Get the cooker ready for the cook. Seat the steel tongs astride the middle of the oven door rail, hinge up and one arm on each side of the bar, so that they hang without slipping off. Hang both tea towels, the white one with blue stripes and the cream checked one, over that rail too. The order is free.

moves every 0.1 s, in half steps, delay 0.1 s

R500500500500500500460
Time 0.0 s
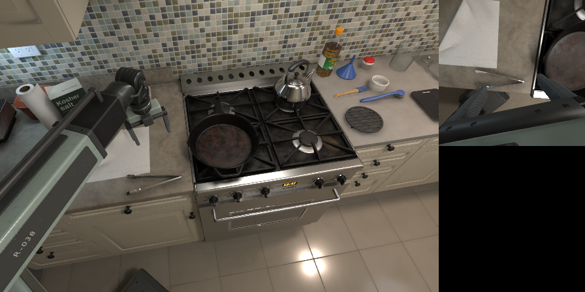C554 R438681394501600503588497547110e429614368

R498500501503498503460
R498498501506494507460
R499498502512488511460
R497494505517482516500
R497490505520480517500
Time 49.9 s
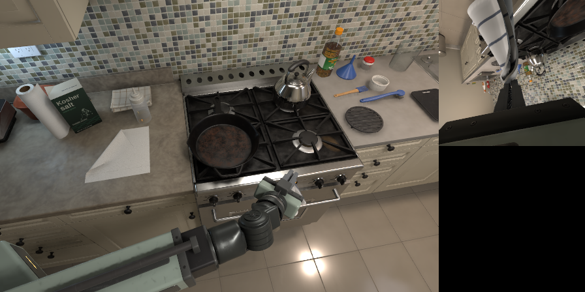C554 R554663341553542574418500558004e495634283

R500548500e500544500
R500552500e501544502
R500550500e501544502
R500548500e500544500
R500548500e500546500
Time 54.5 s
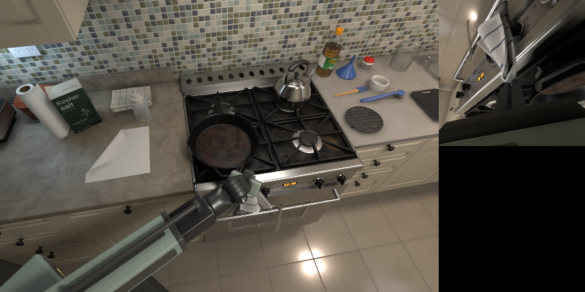C554 R532723371531578555413499549004e490671319

R510538472474494512500
R513534461474488512500
R516530449476486511500
R520524434480486510500
R523516422483486507500
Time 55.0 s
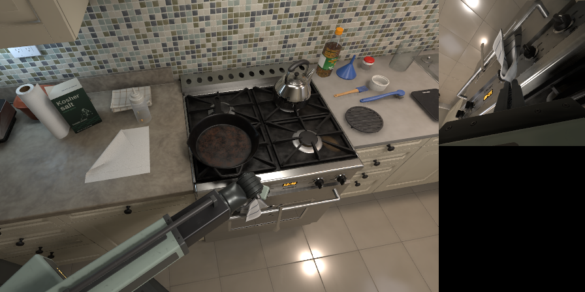C554 R535732361518591538409500542004e501671322

R523512422487486506500
R519508430491488505500
R513506446494492502500
R508504462496496501500
R503502482498498501500
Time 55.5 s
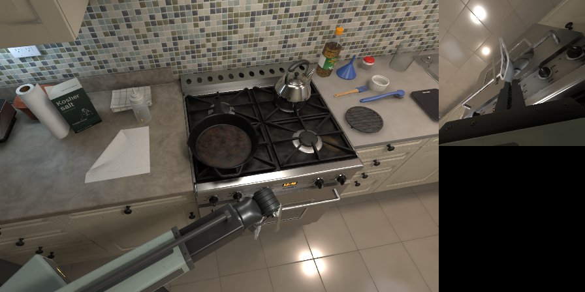C554 R540734343511594532406500533004e510671311

hold
hold
R500500500500498500500
hold
hold
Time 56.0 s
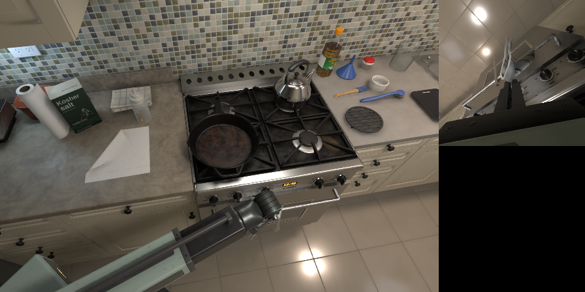C554 R540734341510594531405500532004e511671309

hold
hold
hold
hold
hold
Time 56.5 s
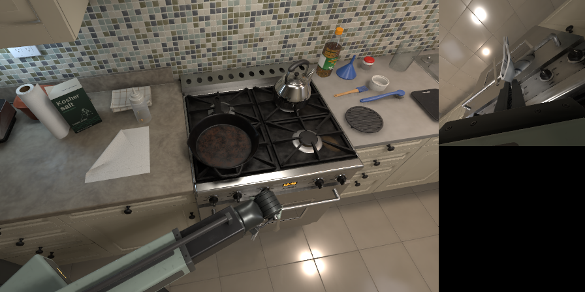C554 R540734341510594531405500532004e511671309

hold
hold
hold
hold
hold
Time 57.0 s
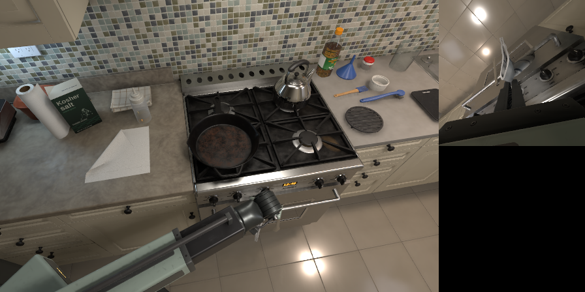C554 R540734341510594531405500532004e511671309

R500502500
R500510500e498510501
R500520500e498520501
R500530500e498530501
R500538500e500538500
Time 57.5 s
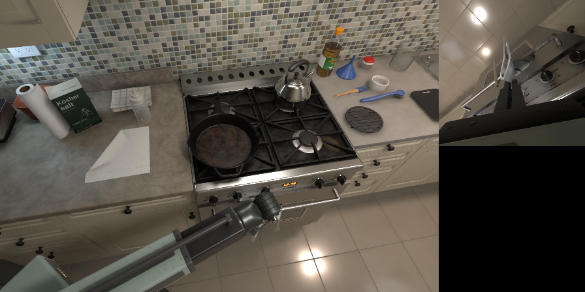C554 R540737342510594531405500532004e511673309

R500546500e501542502
R500554500e502546506
R500558500e502546508
R500556500e502546506
R499558498e501546504
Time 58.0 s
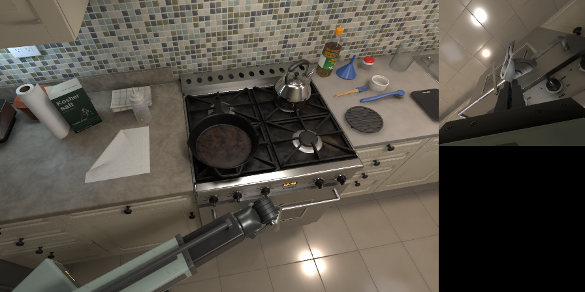C554 R540749342510595530405500532004e511684310

R499556498e501546502
R500554500e500546500
R500556500e501544502
R500556500e501546504
R500558500e501546504
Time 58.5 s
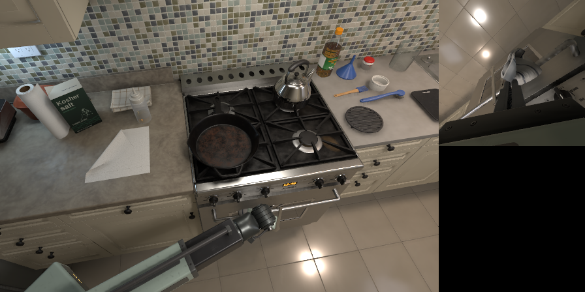C554 R540762341510595530405500532004e511697310

R500556500e501544502
R500556500e501544502
R500554500e499544502
R500556500e498546501
R500556500e501546502
